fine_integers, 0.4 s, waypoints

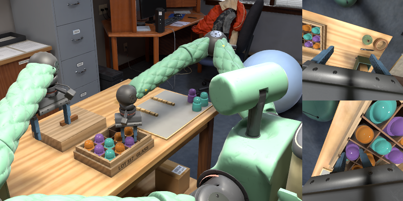R 624 -109 80, 0 -1 -100, 73 68 0, 40. L 610 278 326, 0 0 -100, 0 100 0, 110. Base. Camera -214 875 883, 53 -73 -43, -81 -58 -2
62398,-10906,7989,12548,28786,-92,3988,61016,27801,32550,12,-31390,-13,11000,0,0,0

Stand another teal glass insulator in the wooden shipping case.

62308,-10919,8535,12544,28793,-83,5588,61010,27793,32553,11,-31392,-32,11000,0,0,-1
